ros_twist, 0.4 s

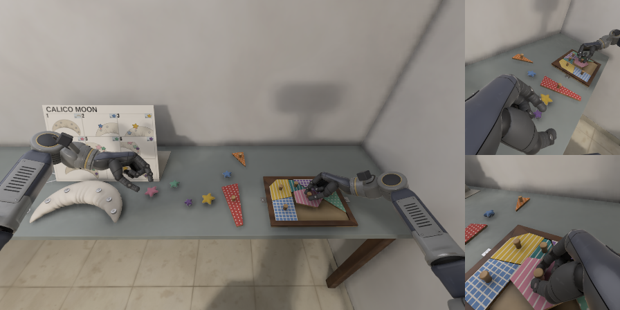R 538 -278 800, -15 69 -71, 97 24 2, 3, tips 15 33 125, 16 58 126, 6 43 72, -10 40 64, -21 39 57. L 481 262 931, -47 -62 -63, -80 60 0, 17, tips 15 -24 124, 15 -69 125, 6 -44 74, -10 -40 66, -22 -39 59. Base. Head 0 41. Camera 118 0 1359, 75 0 -66, 0 -100 0

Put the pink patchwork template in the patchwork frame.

right_twist: {linear: {x: -0.002, y: -0.001, z: -0.023}, angular: {x: 0.00, y: 0.00, z: 0.00}}
right_gripper: {position: 0.000}
right_thumb: {thumb_x: 0.000, thumb_y: 0.000, thumb_z: 0.000}
right_index: {index_x: 0.000, index_y: 0.000, index_z: 0.000}
right_middle: {middle_x: 0.000, middle_y: 0.000, middle_z: 0.000}
right_ring: {ring_x: 0.000, ring_y: 0.000, ring_z: 0.000}
right_little: {little_x: 0.000, little_y: 0.000, little_z: 0.000}
left_twist: {linear: {x: 0.000, y: 0.000, z: 0.000}, angular: {x: 0.00, y: 0.00, z: 0.00}}
left_gripper: {position: 0.017}
left_thumb: {thumb_x: 0.000, thumb_y: 0.000, thumb_z: 0.000}
left_index: {index_x: 0.000, index_y: 0.000, index_z: 0.000}
left_middle: {middle_x: 0.000, middle_y: 0.000, middle_z: 0.000}
left_ring: {ring_x: 0.000, ring_y: 0.000, ring_z: 0.000}
left_little: {little_x: 0.000, little_y: 0.000, little_z: 0.000}
cmd_vel: {linear: {x: 0.000, y: 0.000}, angular: {z: 0.000}}
head: {pan: 0.00, tilt: 0.00}
